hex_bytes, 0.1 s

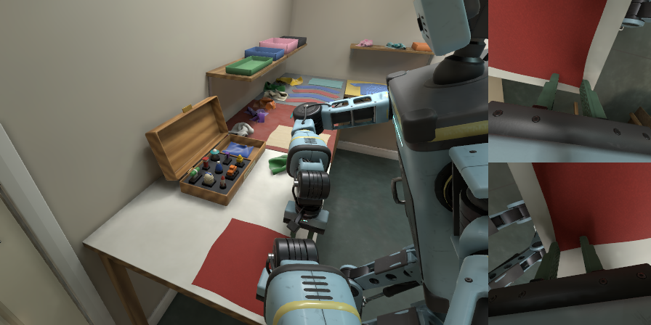R 182 576 467, 1 100 -1, -92 1 39, 33. L 97 575 258, 0 100 0, 93 0 -37, 35. Base. Camera 1374, 1 55 84, 100 -3 0

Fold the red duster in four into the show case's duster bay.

804809824800800800B2E7F680481B800800800AF2800800800
